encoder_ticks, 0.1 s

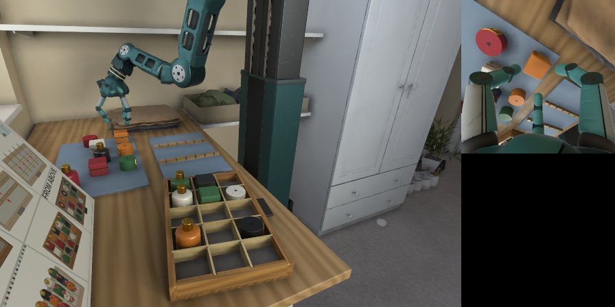R joints 56 12 94 33 -82 125, 355 -302 861, 0 -1 -100, -100 -2 0, 67, tips 0 -42 152, 36 21 153, -37 21 153. Torso joints 749. Base. Camera 382 768 1179, -39 -82 -42, -91 42 3
2685,2180,3113,2424,1116,3469,67,0,-42,152,36,21,153,-37,21,153,749,0,0,2048

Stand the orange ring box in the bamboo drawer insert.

2685,2176,3066,2426,1162,3447,67,0,-42,152,35,20,153,-36,21,153,749,0,0,2048
